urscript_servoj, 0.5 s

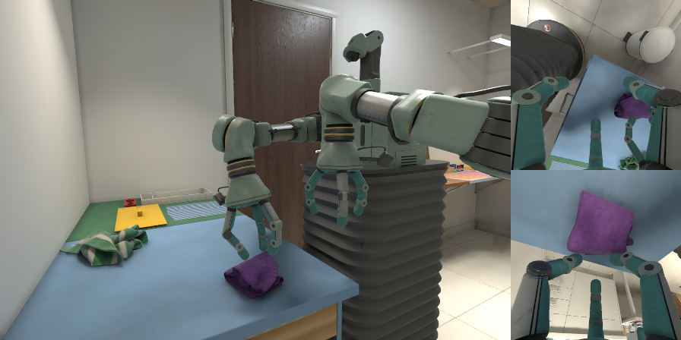R joints 85 -5 -88 64 -112 93 48, 509 157 889, -10 26 -96, -98 11 13, 47, tips 0 -32 147, 28 16 146, -27 16 146. L joints 77 46 -64 138 -136 137 94, 341 199 951, 0 0 -100, 57 82 0, 90, tips 0 53 146, 46 -26 146, -46 -27 146. Torso joints 325. Base. Camera 734 607 1104, -44 -89 -11, -90 44 -2
servoj([1.4911, -0.0876, -1.5375, 1.1194, -1.9583, 1.6269, 0.8317]) # right
rq_move(170) # right
set_thumb([0.000, -0.032, 0.147]) # right
set_index([0.028, 0.016, 0.146]) # right
set_middle([-0.027, 0.016, 0.146]) # right
servoj([1.3506, 0.8051, -1.1223, 2.4056, -2.3706, 2.3966, 1.6343]) # left
rq_move(94) # left
set_thumb([0.000, 0.053, 0.146]) # left
set_index([0.046, -0.026, 0.146]) # left
set_middle([-0.046, -0.027, 0.146]) # left
set_torso([0.325])
set_base([0.000, 0.000, 0.0000])

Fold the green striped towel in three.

servoj([1.5038, 0.0695, -1.5061, 1.2804, -1.9725, 1.6773, 0.8196]) # right
rq_move(140) # right
set_thumb([0.000, -0.040, 0.147]) # right
set_index([0.034, 0.020, 0.146]) # right
set_middle([-0.035, 0.020, 0.147]) # right
servoj([1.3514, 0.8077, -1.1203, 2.4057, -2.3684, 2.3965, 1.6321]) # left
rq_move(93) # left
set_index([0.046, -0.027, 0.146]) # left
set_torso([0.324])
set_base([0.000, 0.000, -0.0001])
